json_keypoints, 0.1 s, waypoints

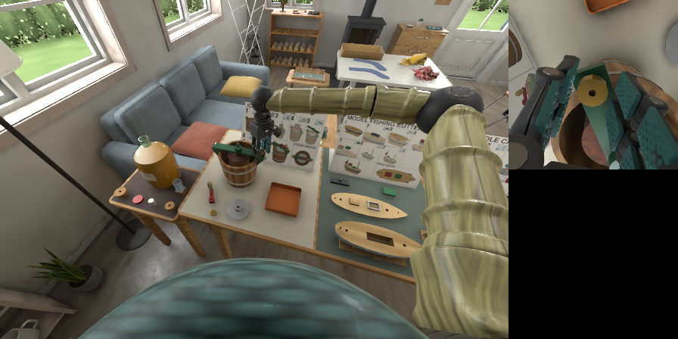R 733 -18 976, 0 0 -100, -63 78 0, 38. Base. Head 1 49. Camera 128 1 1539, 66 1 -75, 2 -100 0
{"arm": {"points": [733.6, -18.1, 1096.0, 751.8, -40.6, 976.0, 715.2, 4.5, 976.0]}, "base": [0.0, 0.0, 0.000], "head": [0.019, 0.854]}

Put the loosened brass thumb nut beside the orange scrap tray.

{"arm": {"points": [734.0, -18.3, 1096.0, 731.2, -47.1, 976.0, 736.7, 10.8, 976.1]}, "base": [-0.2, 0.0, 0.000], "head": [0.022, 0.852]}
